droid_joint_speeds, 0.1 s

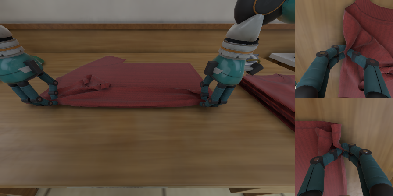R joints 64 55 -68 105 -106 81 61, 422 -191 825, 0 1 -100, -100 -3 0, 0, tips 0 -12 144, 12 1 145, -12 1 146. L joints 71 73 -83 102 -94 67 45, 428 319 825, -1 -1 -100, 100 0 -1, 1, tips 0 16 145, 12 -3 146, -12 -2 147. Torso joints 487. Base. Head 0 42. Camera 192 0 1051, 74 0 -67, 0 -100 0

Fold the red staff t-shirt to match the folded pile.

[-0.06, 0.08, 0.00, 0.24, -0.04, 0.01, 0.15, 1.00, 0.000, 0.000, 0.000, 0.000, 0.000, 0.000, 0.000, 0.000, 0.000, -0.04, 0.12, 0.00, 0.24, -0.07, -0.03, 0.13, 1.00, 0.000, 0.000, 0.000, 0.000, 0.000, 0.000, 0.000, 0.000, 0.000, 0.000, 0.000, 0.000, 0.00, 0.00, 0.00]
